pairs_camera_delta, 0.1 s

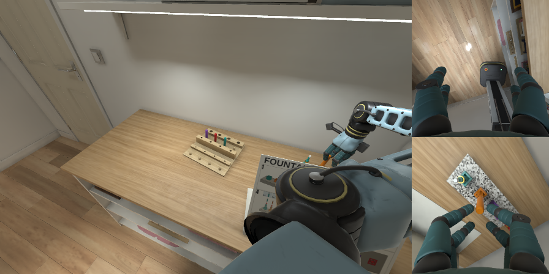R 512 90 635, 0 75 66, 91 -27 31, 20, tips 18 -18 131, 19 18 131, -19 18 131, -19 -19 131. L -477 166 254, 0 75 66, 70 -47 54, 112, tips 19 66 131, 19 -66 131, -19 -66 131, -19 66 131. Base. Head -46 41. Camera 633, 0 -75 -66

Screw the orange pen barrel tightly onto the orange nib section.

R: position x=+0 y=+0 z=+0 rotation rx=+0.0 ry=-0.4 rz=-0.4 grip=+1 thumb thumb_x=+1 thumb_y=+0 thumb_z=+0 index index_x=+0 index_y=+0 index_z=+0 middle middle_x=+0 middle_y=+0 middle_z=+0 ring ring_x=+0 ring_y=+0 ring_z=+0 | L: position x=+0 y=+0 z=+0 | base forward=+0 left=+0 turn_left=+0.0 | head pan=+0.1 tilt=+0.0
